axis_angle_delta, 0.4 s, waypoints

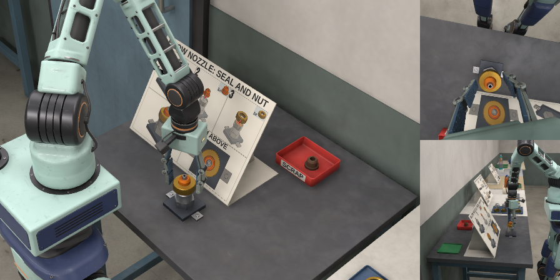R 332 -43 894, 0 0 -100, -42 91 0, 70. Base. Camera -503 -1013 2111, 52 55 -65, 74 -67 3

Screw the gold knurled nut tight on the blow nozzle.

position: 0.0 0.1 0.0; rotation: 0.00 0.00 1.00 50.8
base: 0.0 0.0 0.0
